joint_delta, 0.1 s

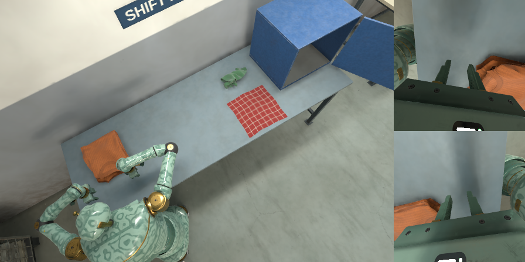R joints 97 44 -79 131 135 -121 39, 382 -153 142, -1 1 -100, -100 1 1, 36. L joints 87 41 -67 130 141 -136 48, 386 155 143, -1 -1 -100, 100 1 -1, 40. Torso joints 244. Base. Camera -161 -499 1547, 39 -10 -92, -49 -87 -11

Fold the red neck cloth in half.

R500501501501500500499500 L501499499500500500501500 B498482500
